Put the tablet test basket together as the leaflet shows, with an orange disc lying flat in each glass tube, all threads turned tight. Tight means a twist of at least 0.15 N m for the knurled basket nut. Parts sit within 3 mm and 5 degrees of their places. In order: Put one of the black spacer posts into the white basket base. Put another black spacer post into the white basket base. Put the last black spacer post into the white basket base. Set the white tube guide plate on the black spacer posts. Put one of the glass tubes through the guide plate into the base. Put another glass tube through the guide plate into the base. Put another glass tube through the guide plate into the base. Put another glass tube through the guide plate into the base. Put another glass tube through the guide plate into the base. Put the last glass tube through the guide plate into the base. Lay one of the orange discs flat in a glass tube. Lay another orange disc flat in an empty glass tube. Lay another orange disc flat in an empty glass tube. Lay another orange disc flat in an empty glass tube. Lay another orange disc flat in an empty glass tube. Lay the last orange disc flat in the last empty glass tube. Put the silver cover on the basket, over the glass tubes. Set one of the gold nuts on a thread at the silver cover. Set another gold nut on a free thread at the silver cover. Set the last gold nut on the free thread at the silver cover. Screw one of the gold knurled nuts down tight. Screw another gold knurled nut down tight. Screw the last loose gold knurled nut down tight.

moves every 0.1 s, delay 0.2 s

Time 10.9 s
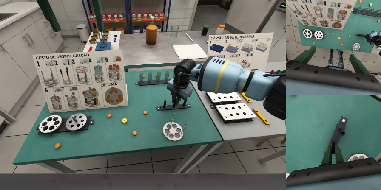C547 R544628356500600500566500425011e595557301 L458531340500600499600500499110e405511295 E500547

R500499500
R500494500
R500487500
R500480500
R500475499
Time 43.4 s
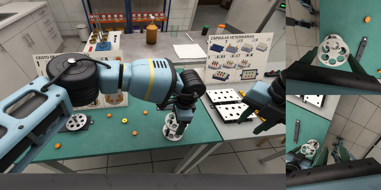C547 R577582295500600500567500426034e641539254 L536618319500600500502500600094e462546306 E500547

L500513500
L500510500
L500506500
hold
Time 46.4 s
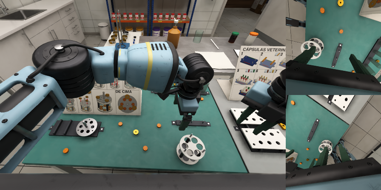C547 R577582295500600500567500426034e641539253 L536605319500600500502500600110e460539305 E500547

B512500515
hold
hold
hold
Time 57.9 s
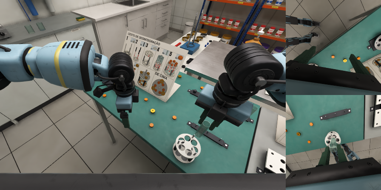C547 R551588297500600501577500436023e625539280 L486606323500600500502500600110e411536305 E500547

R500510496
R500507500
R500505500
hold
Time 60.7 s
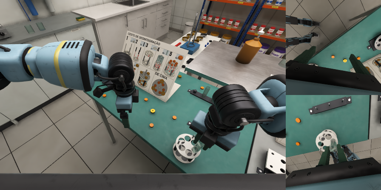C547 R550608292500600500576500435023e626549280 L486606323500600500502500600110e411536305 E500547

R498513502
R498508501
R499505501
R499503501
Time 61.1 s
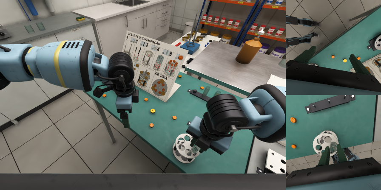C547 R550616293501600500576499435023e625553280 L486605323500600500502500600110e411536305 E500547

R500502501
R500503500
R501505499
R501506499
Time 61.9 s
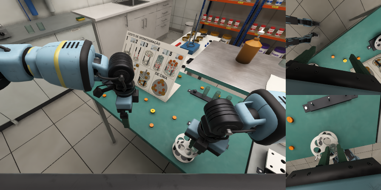C547 R550620293500600500576500435023e625555280 L486605323500600500502500600110e411536305 E500547

hold
R500500500
hold
R500500500500500500513
hold
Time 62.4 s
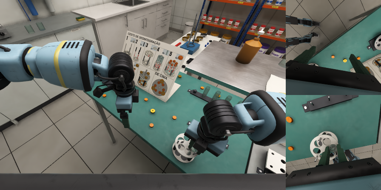C547 R550621293500600500576500435023e625556280 L486605323500600500502500600110e411536305 E500547

hold
hold
R500498500
R500485500
R502473502e502483500
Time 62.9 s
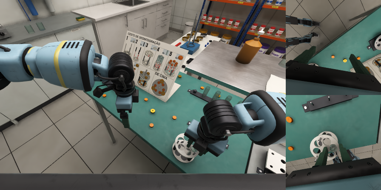C547 R550621293500600500576500435036e625556280 L486605323500600500502500600110e411536305 E500547

R509473512
R516479523
R524487534
R530493542
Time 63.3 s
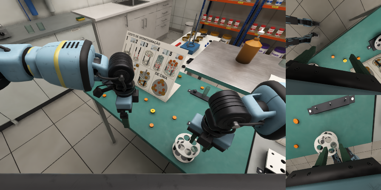C547 R551612295500600500576500435036e626550279 L486605323500600500502500600110e411536305 E500547

R532497545
R532499544
R531500544
R531501544e498497503
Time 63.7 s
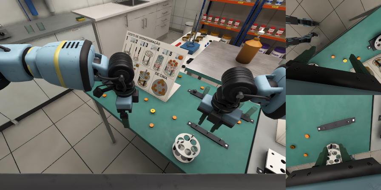C547 R563607312500600499576500435036e630548274 L486605323500600500502500600110e411536305 E500547

R531503545e495497506
R531504544e493500509
R531505544e491502512
R531508544e488503515
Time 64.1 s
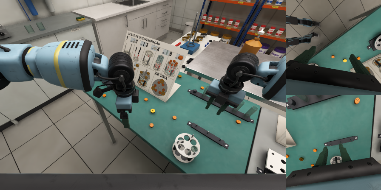C547 R577608331500600499576500435036e630547275 L486606323500600500502500600110e411536305 E500547

R531507545
R530508543
R526509538
R522508532
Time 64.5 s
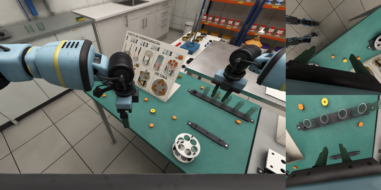C547 R591610350499600499576500435036e624548281 L486605323500600500502500600110e411536305 E500547

R514506521
R507504512
R503502506
R502501504
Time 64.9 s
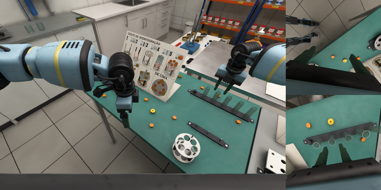C547 R601613364499600499576500435036e616550289 L486605322500600500502500600110e411536305 E500547

hold
hold
hold
hold
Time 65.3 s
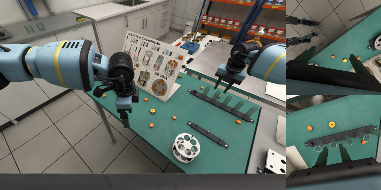C547 R602614366499600500576500435036e615551290 L486605323500600500502500600110e411536305 E500547

hold
R501508501
R501514501
R501513501
R500506501
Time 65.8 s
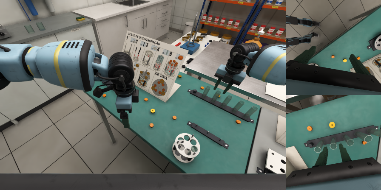C547 R603616366500600500576500435036e614551290 L486605323500600500502500600110e411536305 E500547

R500502500
hold
hold
R500501500500500500464
hold
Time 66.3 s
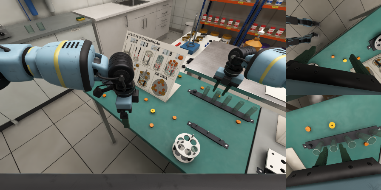C547 R603619366500600500576500435036e614553291 L486605323500600500502500600110e411536305 E500547

R500500500
hold
R500496500
R500491500
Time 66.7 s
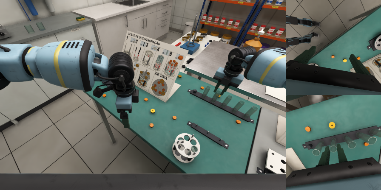C547 R602619366500600500576500435023e614553291 L486605323500600500502500600110e411536305 E500547

R500485500
R500479500
R495477497
R485479491
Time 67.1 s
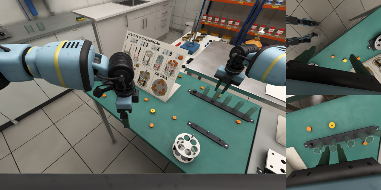C547 R603615366500600500576500435023e614551290 L486605323500600500502500600110e411536305 E500547

R474483484
R465489478
R461492474
R460493472
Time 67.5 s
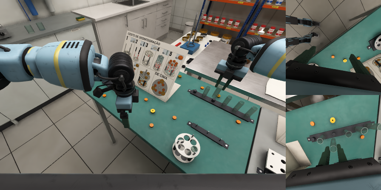C547 R596606362500600500576500435023e617547288 L486605323500600500502500600110e411536305 E500547

R460493470e504494496
R462494469
R463494468
R464495466
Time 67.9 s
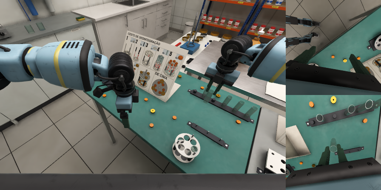C547 R579603350500600500576500435023e620546286 L486606323500600500502500600110e411536305 E500547

R466493465
R467493464
R468493462
R469493461e496494504
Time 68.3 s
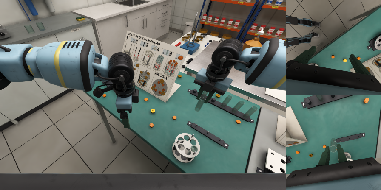C547 R563600336500600500576500435023e621544285 L486606323500600500502500600110e411536305 E500547

R471493461
R472493460
R475494462
R479495467
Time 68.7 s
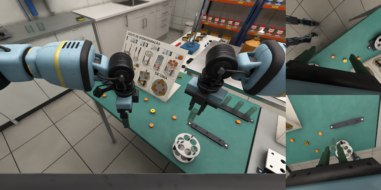C547 R549597319500600500576500435023e619542287 L486606323500600500502500600110e411536305 E500547

R486496475
R492498485
R495499492
R497499496
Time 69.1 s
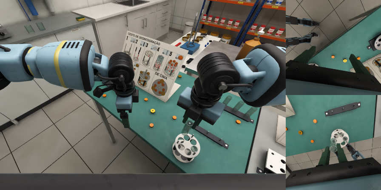C547 R540595304501600500576500435023e616541290 L486605323500600500502500600110e411536305 E500547

R498499498
hold
R500500500
hold
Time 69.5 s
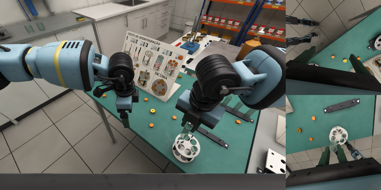C547 R539595302500600500576500435023e615541290 L486606323500600500502500600110e411536305 E500547

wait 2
R500506500
R500512501
R500515501
R500514500e500504500
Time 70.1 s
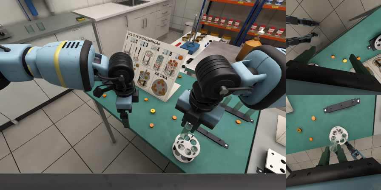C547 R539596302500600500576500435023e615542291 L486605323500600500502500600110e411536305 E500547

R500511500
R500507500
R500507500
R499506500
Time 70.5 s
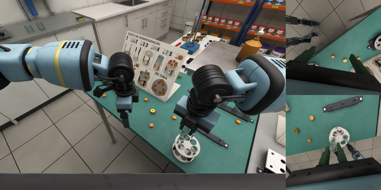C547 R539602302500600500576500435023e615544291 L486605323500600500502500600110e411536305 E500547

R499505499
R500503500
R500501500
hold
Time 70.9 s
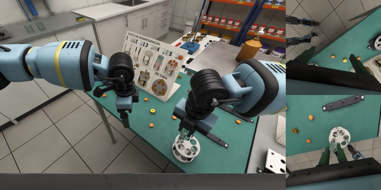C547 R539604302500600500576500435023e614546291 L486606323500600500502500600110e411536305 E500547

hold
R500509500500500501500
R501518499501500501500
R501522499
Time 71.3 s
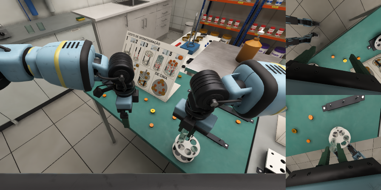C547 R539605302500600500576500435023e614546291 L486606323500600500502500600110e411536305 E500547

R500521500
R501518500
R502512499
R502507498
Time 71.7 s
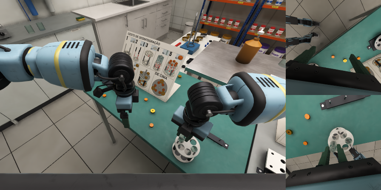C547 R539614302500600501576501435023e615551290 L486606323500600500502500600110e411536305 E500547

R501505498
R501503499
R500503500
R500504500
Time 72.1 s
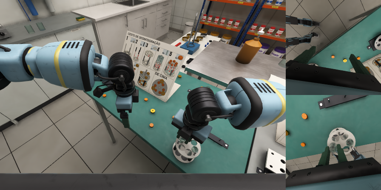C547 R539618301499600501576501435023e615553290 L486606323500600500502500600110e411536305 E500547

R499505500
R499505500
R500504501
R500503501
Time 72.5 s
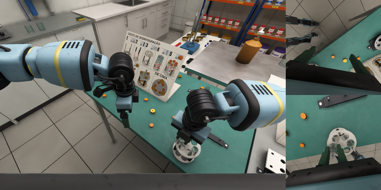C547 R539619301500600501576501435023e615554290 L486606323500600500502500600110e411536305 E500547

R500503500
hold
hold
hold
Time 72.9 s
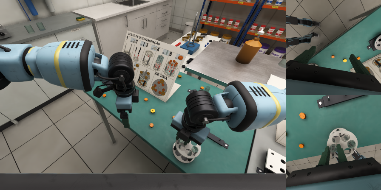C547 R539621301500600501576501435023e615555290 L486606323500600500502500600110e411536305 E500547

R500500500500500500513
hold
hold
hold
R500492500
